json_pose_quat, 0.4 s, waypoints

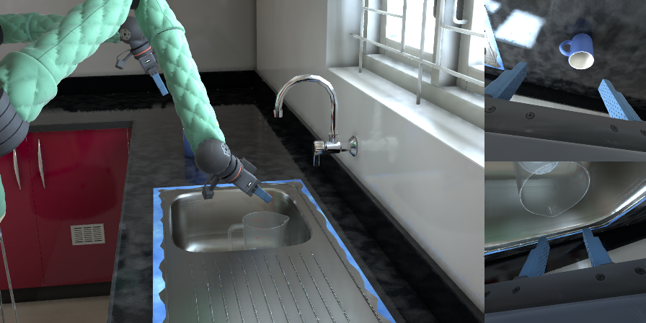R 651 -538 908, 74 -15 -65, 32 94 15, 52. L 827 -17 1106, 32 -28 -91, 65 76 0, 109. Camera -610 -1456 1503, 75 58 -31, 61 -79 -2
{"right": {"position": [0.651, -0.538, 0.908], "rotation": [0.417, 0.180, 0.891, 0.002], "gripper": 0.052}, "left": {"position": [0.827, -0.017, 1.106], "rotation": [0.203, 0.335, 0.917, -0.076], "gripper": 0.109}}

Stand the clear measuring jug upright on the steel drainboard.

{"right": {"position": [0.608, -0.474, 0.866], "rotation": [0.228, 0.316, 0.919, -0.065], "gripper": 0.055}, "left": {"position": [0.826, -0.016, 1.106], "rotation": [0.203, 0.334, 0.917, -0.076]}}
